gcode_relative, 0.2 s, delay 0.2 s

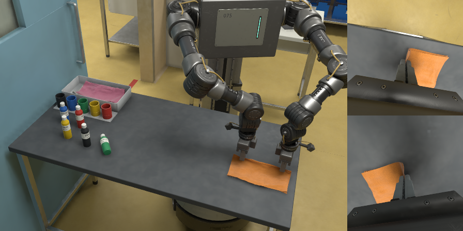R 440 -7 30, 0 0 -100, -89 46 0, 2. L 519 147 30, 0 0 -100, 89 -46 0, 2. Base. Camera 1573 -422 1142, -79 8 -61, 9 100 1

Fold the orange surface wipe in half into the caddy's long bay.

T1 G91 G1 X-6.0 Y3.2 Z-3.8 A0.0 B0.0 C0.0 S4.1
T2 G91 G1 X-6.3 Y3.0 Z-3.2 A0.0 B0.0 C0.0 S3.7
